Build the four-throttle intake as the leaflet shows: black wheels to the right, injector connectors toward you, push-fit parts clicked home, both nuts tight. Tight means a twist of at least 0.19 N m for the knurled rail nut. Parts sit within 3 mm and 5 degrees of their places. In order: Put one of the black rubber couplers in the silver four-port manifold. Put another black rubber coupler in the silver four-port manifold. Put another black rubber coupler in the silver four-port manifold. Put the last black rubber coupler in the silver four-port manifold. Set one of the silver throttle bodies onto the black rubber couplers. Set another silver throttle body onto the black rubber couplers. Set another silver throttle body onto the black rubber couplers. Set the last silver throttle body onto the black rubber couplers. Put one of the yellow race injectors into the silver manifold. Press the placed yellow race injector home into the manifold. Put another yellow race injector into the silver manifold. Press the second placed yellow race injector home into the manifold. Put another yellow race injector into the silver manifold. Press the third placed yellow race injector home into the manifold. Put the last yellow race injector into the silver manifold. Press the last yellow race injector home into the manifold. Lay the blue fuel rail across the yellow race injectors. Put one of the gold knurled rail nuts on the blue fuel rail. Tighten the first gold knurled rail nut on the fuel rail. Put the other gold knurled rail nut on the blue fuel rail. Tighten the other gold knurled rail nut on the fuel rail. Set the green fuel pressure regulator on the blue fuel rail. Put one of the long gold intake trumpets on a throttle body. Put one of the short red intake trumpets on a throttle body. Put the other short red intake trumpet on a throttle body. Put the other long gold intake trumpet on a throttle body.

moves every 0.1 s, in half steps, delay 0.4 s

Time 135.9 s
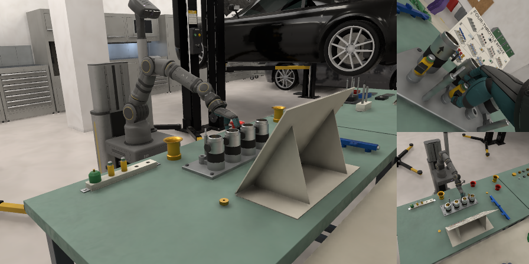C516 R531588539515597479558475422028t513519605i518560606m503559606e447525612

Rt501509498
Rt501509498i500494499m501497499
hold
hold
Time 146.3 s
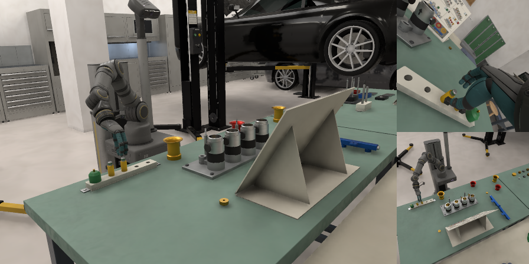C516 R434585491515597479556474421038t513514605i518564606m503565606e405527596

R502544501t500506500i500494500m501494500
R500532500
Rt500505500i500494500m500494500
Rt499500500i500499500m500494500
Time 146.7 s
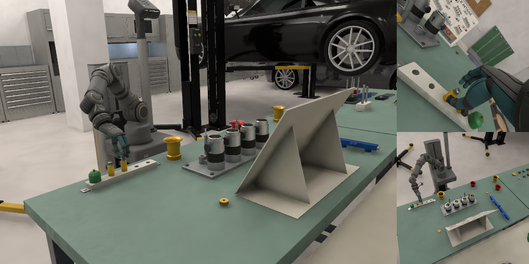C516 R435588491518597482568475431037t513514605i518564606m503564606e401531592

Rt500503499i500497499m500498499
Rt500508498i500495498
Rt501513497i500493498m500498498
hold
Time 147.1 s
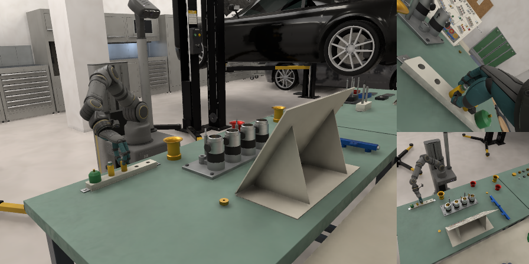C516 R435593491518597482569474432027t513519605i518558606m504558606e400533590

hold
R503482499m500497499
R504464500
R518448501
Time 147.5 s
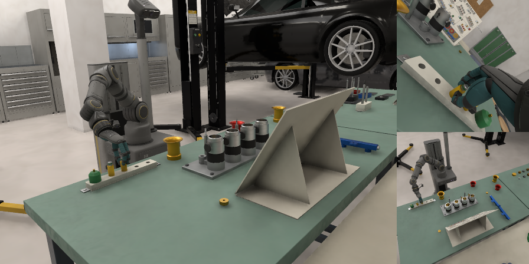C516 R435593491518597482569474432025t513520604i518557605m504558605e400533590

R536444505
R566444511
R593444515
R615442521
R626442523
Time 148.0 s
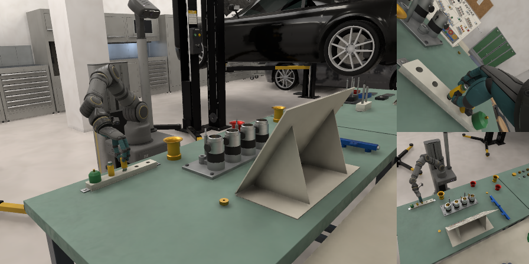C516 R435589491518597482569475432025t513520604i518557605m503558605e401532591

R632442524
R633442522
R635442523
R635444526
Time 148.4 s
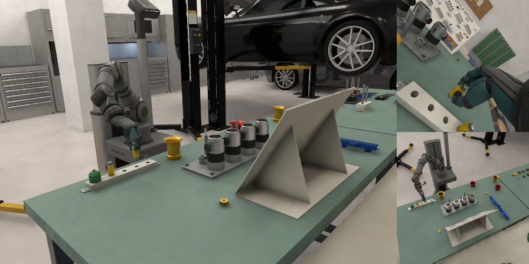C516 R447581493518597482569475432025t513520604i518557605m503558605e407528593

R635446530
R634450537
R629456545
R621462555
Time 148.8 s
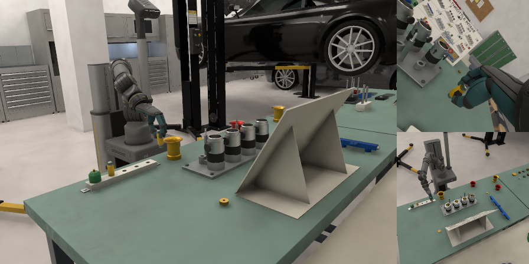C516 R468572496518597482569475432025t513520604i518557605m503558605e416526595

R609472564
R597484568
R582500569
R570518567
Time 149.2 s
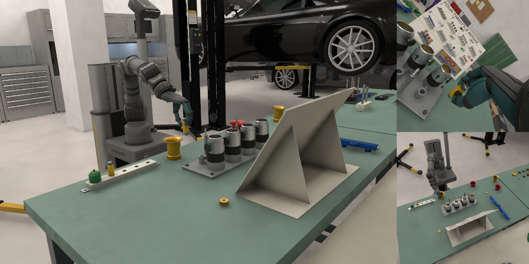C516 R489564502518597482569475432025t513520604i518557605m503558605e426526596

R556538558
R545558550
R533580538
R524592526
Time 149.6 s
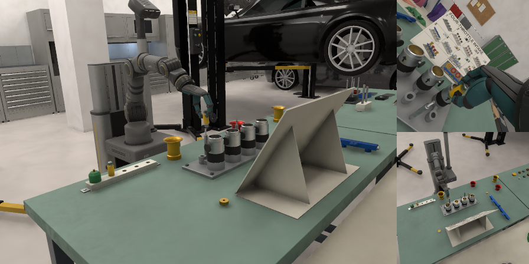C516 R505561512518597482569475432025t513520604i518557605m503558605e432524600

R514590515
R507578509
R502552504
R501530503
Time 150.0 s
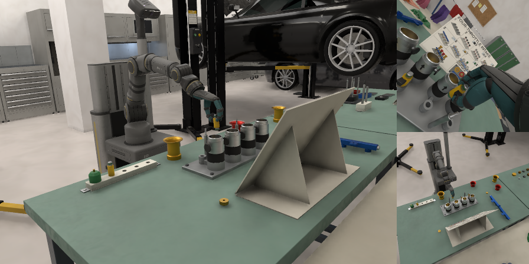C516 R514569520518597482569475432025t513520604i518557605m503558605e434523604

hold
hold
hold
hold
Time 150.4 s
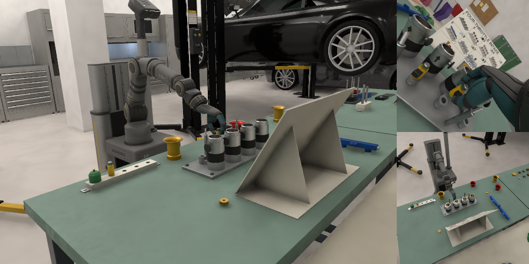C516 R515581522518597482569475432025t513520604i518557605m503558605e436524603

hold
hold
R499498497
hold
hold
R498498499
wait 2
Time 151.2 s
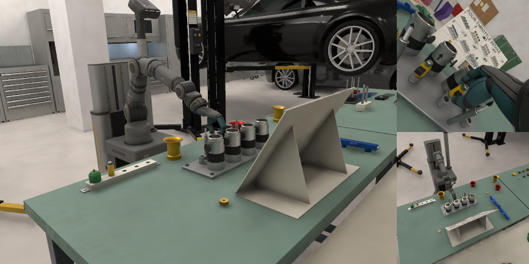C516 R515583523518597482569475432025t513520604i518557605m503558605e436524603

R498502499502498501500
R498508499504494505500
R498510499503492506500
R498512499
R498512499
R500514500502498501500
R500514500
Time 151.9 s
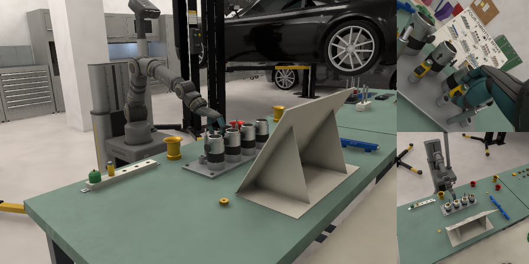C516 R515583522517597483569476432025t513520604i518557605m503558605e436524602

R500512500
R500512500
R500512500
R498510499
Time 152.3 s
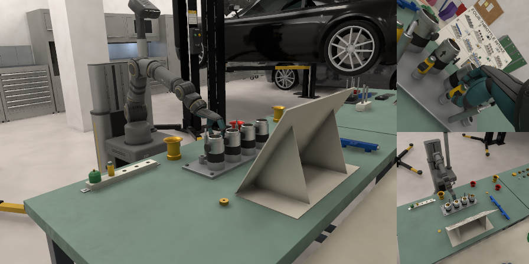C516 R515585522516597484572478434025t513520604i518557605m503558605e435525601

R498508499
hold
Ri498493498
hold
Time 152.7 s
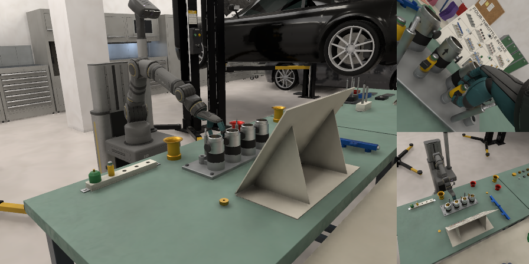C516 R515587523516598485572478434025t513520604i518557605m503558605e436525600

hold
R500500500t501506499i500496500m500498500
R500498500t500501500i501499500m500499500
Rt500499500i501500500m500501500
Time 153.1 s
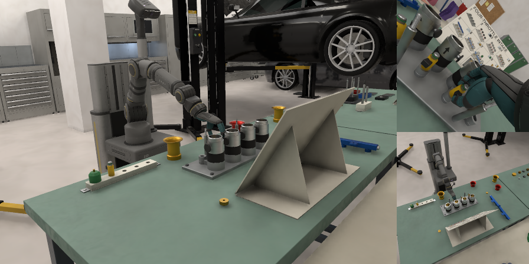C516 R515588522516598484572478434025t513520604i518557605m503558605e436526600

R498496499t500498500i500501500m500502500
R498486499t500498500i500502500m500502500
R498476499t500497500i500503500m500503500
R496466500t500497500i500504500m500503500
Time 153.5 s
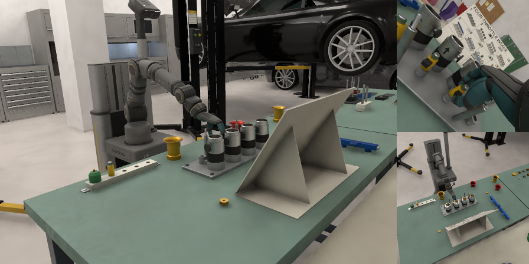C516 R515588523516598485572478434026t513520604i517558605m503558605e436525600

R492464502
R481470505t500498500m500502500
R473482507
R475490506
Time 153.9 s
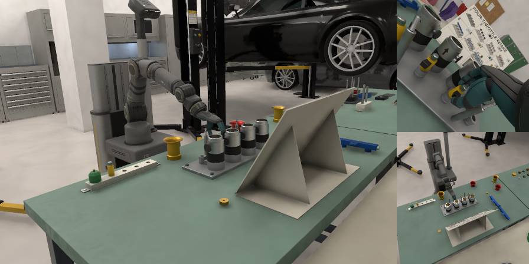C516 R515587523515598485572478434030t513518604i518560605m503560605e435525600

hold
hold
hold
R498500499
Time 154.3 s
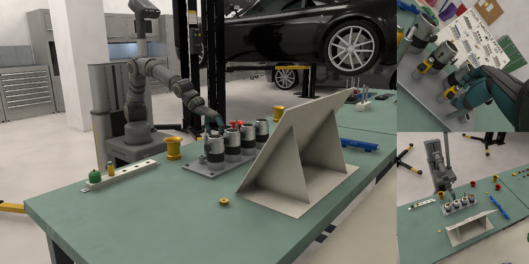C516 R513582523516598485572478434036t513515604i518563605m503563605e433524602

hold
R498502499
R498504499
R498506499
R500510500
R500512500
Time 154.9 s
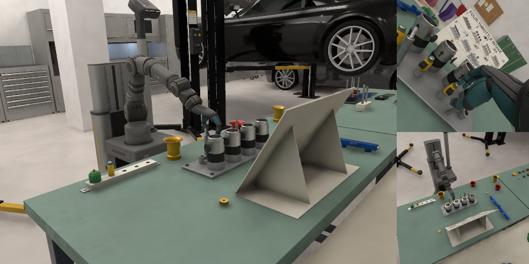C516 R511581524516598485572478434036t513515604i518563605m503564605e432523603

R500514500
R498518499
R498522499
R500526500
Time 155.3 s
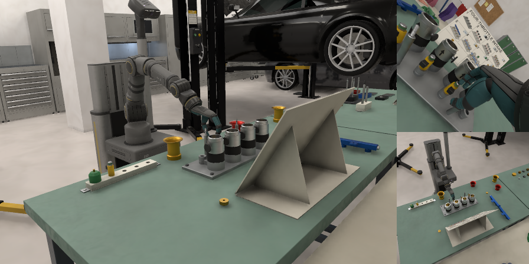C516 R511582524516598484572478434036t513515604i518564605m503564605e432523603

R500530500
R500532500i500496500
R501536498
R502502497502500501500
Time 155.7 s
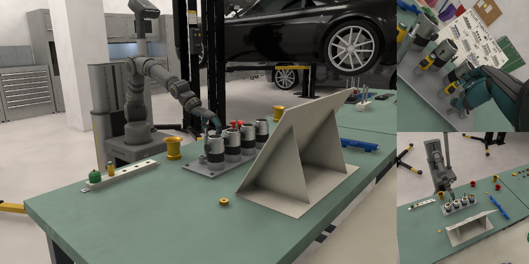C516 R510583524517597483572476434038t513515604i518567605m503564605e432523603

R502502497504500505500i500496501
hold
hold
Ri500498500
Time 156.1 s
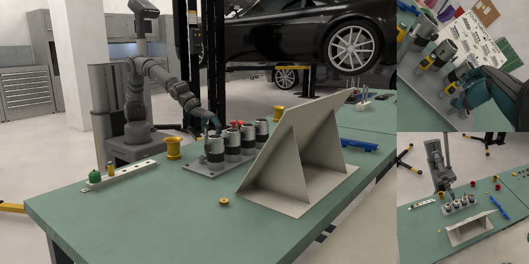C516 R510583524518597482571474435038t513515604i518566605m503564605e432523603

hold
R500504500
R500496500
R500490500i500499500
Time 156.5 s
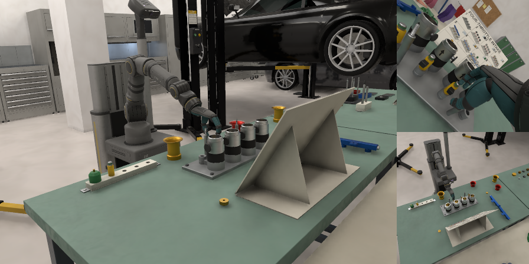C516 R511583524517597483572476434036t513515604i518563606m503564605e432523603

R500488500
R500490500502500501500i500501500
hold
Ri500502500
hold
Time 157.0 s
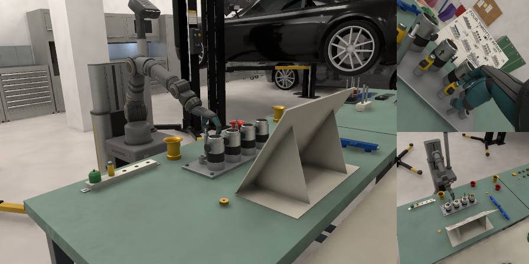C516 R511583524516597484572477434036t513515604i518563606m503564605e432523603

R498500499
R498494499
R497474498
R493452496
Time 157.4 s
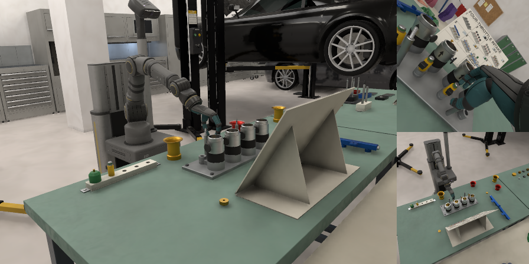C516 R511581524516598485572478434037t513515604i518564606m503564605e432523603

R483434493
R470426485500502500500
R451430476
R432442465498502499500
R411456455498502499500
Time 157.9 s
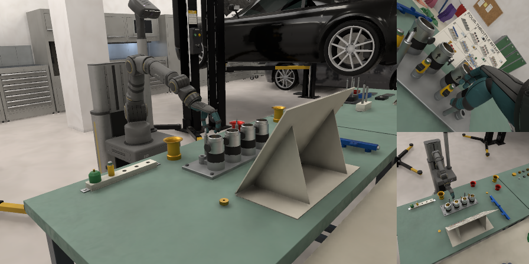C516 R510577524516598485572478434037t513515604i518564606m503564605e432522604

R392470446498504499500
R378484440
R369496435500504500500
R364506432499504497500
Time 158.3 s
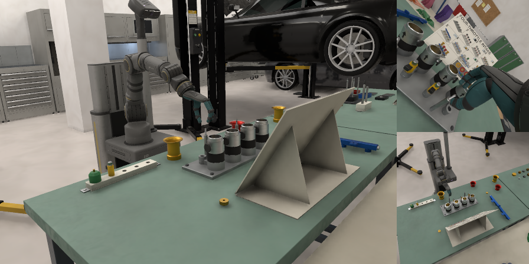C516 R502567520516597484571477434037t513515604i518564606m503564605e429521606

R362514431499504497500
R361522432499504497500
R361528432498504499500
R363536434498504499500
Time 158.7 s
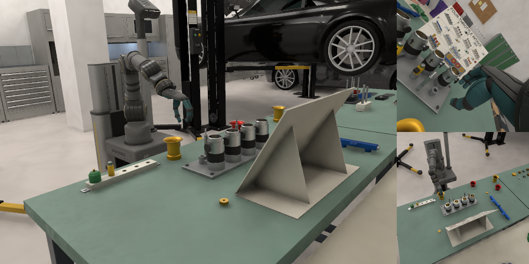C516 R483564510516597483570477432037t513515604i518564606m503564605e423521605

R366542433498506499500
R367548434
R371552436
R376554439500504500500
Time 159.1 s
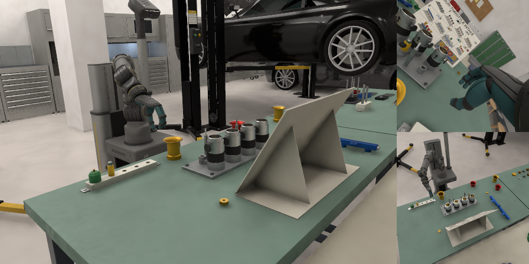C516 R462567500517597482568475431037t513515604i518564606m503564605e417522601

R386556445
R410556456
R437552470498502499500
R466536483
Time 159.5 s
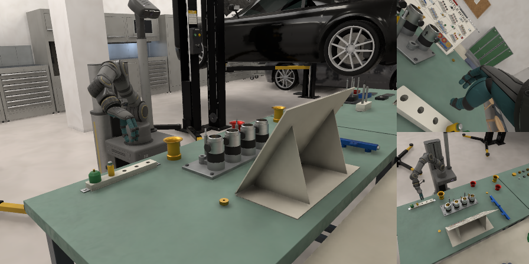C516 R441575489517597481566475430037t513515604i518564606m503564605e410528593

hold
hold
hold
hold
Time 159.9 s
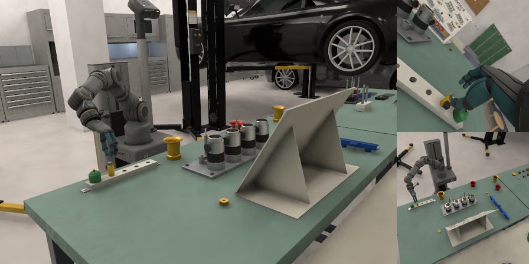C516 R427583483518597481565474429037t513515604i518564606m503564605e403535586

hold
hold
R502500501
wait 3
R503506499500494500500
R504518500500490500500
